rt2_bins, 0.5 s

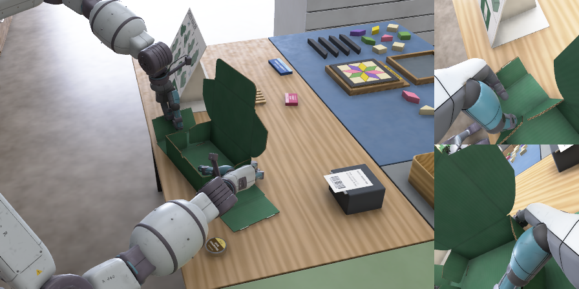R 739 -89 51, 0 93 -37, 98 -8 -20, 119, tips 22 -24 146, 29 141 148, 5 141 148. L 670 177 72, 9 -54 -84, -3 -84 54, 21, tips 22 -29 154, 22 -86 155, 9 -54 93. Base. Camera 302 -1141 941, 29 76 -58, 92 -38 -4

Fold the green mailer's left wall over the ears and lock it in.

0 128 128 128 128 128 128 0 128 128 128 128 127 128 128 128 128 129 123 97 115 127 127 211 128 128 128 128 128 128 128 128 128 128 128 128
